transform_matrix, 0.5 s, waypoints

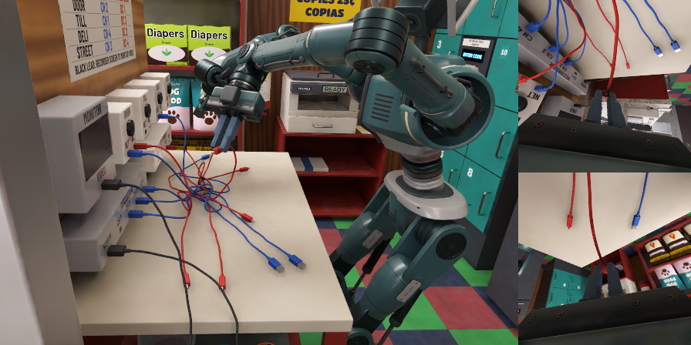R 525 -180 149, -25 -52 -81, 90 -43 0, 11. L 536 249 219, 34 56 -75, -86 52 0, 11. Base. Camera 516 964 456, -8 -92 -38, -100 7 4
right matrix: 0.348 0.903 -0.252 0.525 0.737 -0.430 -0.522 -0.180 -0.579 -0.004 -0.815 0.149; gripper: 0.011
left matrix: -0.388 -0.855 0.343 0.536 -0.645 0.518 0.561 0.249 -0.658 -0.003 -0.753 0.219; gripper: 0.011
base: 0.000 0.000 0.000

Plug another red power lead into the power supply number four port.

right matrix: -0.146 0.985 0.096 0.582 0.802 0.174 -0.571 -0.237 -0.579 -0.006 -0.815 0.152; gripper: 0.000
left matrix: -0.658 -0.470 0.588 0.565 -0.358 0.882 0.305 0.131 -0.662 -0.009 -0.749 0.217; gripper: 0.000
